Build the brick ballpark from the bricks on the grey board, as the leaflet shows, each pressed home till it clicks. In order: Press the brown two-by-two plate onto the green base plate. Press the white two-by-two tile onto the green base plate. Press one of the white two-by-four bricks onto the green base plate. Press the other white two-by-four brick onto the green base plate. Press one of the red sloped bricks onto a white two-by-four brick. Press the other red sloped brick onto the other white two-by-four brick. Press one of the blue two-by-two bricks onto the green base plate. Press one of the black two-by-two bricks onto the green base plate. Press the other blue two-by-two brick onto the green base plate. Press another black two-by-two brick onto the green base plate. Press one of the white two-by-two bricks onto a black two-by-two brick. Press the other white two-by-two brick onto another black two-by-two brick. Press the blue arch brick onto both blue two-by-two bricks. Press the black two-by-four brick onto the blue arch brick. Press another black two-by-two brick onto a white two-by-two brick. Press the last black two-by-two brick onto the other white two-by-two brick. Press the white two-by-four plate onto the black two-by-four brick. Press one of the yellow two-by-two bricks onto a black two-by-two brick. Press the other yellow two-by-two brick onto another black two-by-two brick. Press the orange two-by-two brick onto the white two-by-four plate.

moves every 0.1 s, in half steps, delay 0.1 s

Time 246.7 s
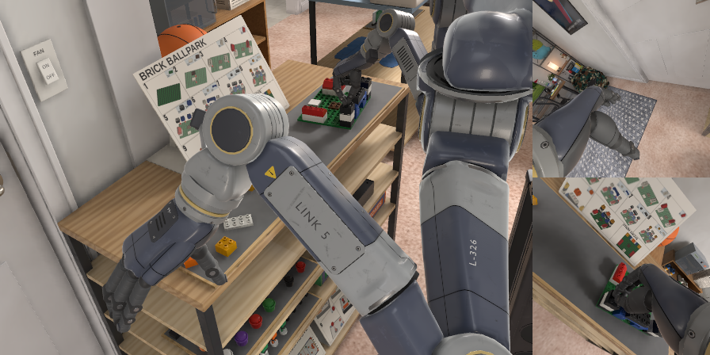C537 R535664548500600500410500544000t515546623i524551625m506551624r490540564l479539558e579652478 L455613349500600500595500530096t515512623i521394624m504394625r487393622l472396602e525604307

R504518501t502512496i498494498m500495498r500500497l501501497
R504522501t501502499i500499500m501499500r500500497l500500498
R504524501t500501499i500501500m500501500r500500497l500500498
R504526501i501502501r500501497l500500498
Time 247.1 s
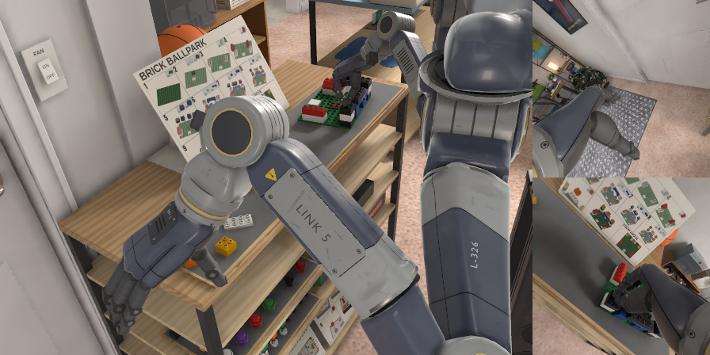C537 R535665548499600501410499544000t514544624i523549624m506551625r490540561l479540555e579652476 L455613348499600500595500531096t515512623i521394624m504394625r487393622l472396602e525604307

Rt503519492i499494498m499493496r500501499l500501499
Rt505534480i496487493m499485491r500502499
Rt507542472i495483490m499480487l500501499
R505520497t507538474i494484491m499481488
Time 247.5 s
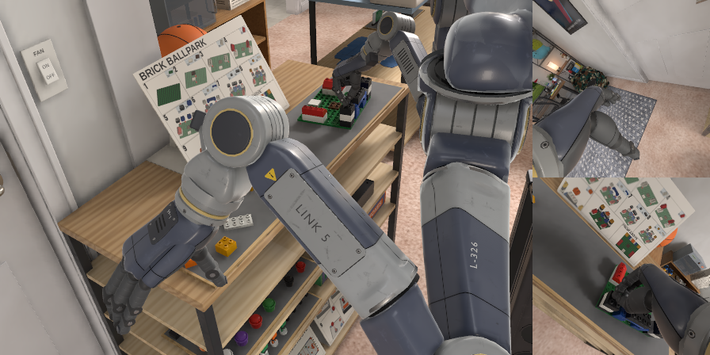C537 R535666548499600501410499544000t515549622i524546623m505550623r490542559l479541553e579652476 L455614348500600500595500531096t515512623i521394624m504394625r487393622l472396602e525604307

R503498497t504524486i496492496m500490494r500499501l500500501
R504476499t502496499i500508501m500506500r500498503l501498503
R502444502t500476503i502519502m500517502r500499503l501498506
R504428501t499474504i502518502m498517502r500498504l500499504e516492554
